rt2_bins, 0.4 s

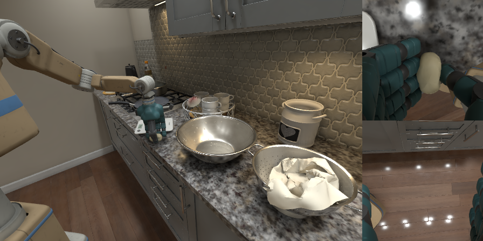R 647 -249 198, 39 23 -89, 65 -76 9, 156, tips 0 -96 181, 43 93 184, 14 93 184, -14 93 184, -43 93 184. L 343 510 34, 4 0 -100, 22 -98 1, 22, tips 0 35 180, 43 -13 183, 14 -13 183, -14 -13 183, -43 -13 183. Camera 633 -219 479, -18 88 -44, 98 16 -8

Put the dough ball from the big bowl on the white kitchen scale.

0 128 128 128 128 128 128 0 128 128 128 128 128 128 128 128 128 128 128 128 128 128 128 128 131 151 128 128 128 243 128 128 128 128 128 128 128 128 128 128 128 128 128 128 128
